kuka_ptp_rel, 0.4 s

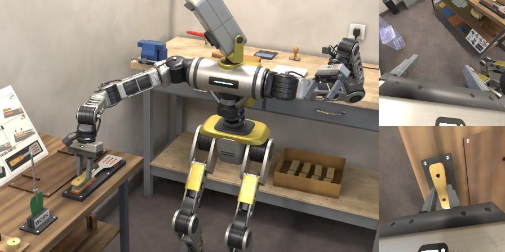R joints 68 44 -59 71 -114 90 22, 572 -333 59, 17 0 -98, -1 -100 0, 26. L joints 105 133 -45 133 -44 89 -33, 192 366 339, 68 -29 -68, -62 -72 -32, 110. Torso joints 328. Base. Camera 1888 572 960, -85 -34 -41, -38 92 3

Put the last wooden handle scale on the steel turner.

R: PTP_REL {A1 -0.34, A2 0.10, A3 -0.06, A4 0.09, A5 -0.06, A6 -0.35, A7 0.02}
R: GRIP(0.0)
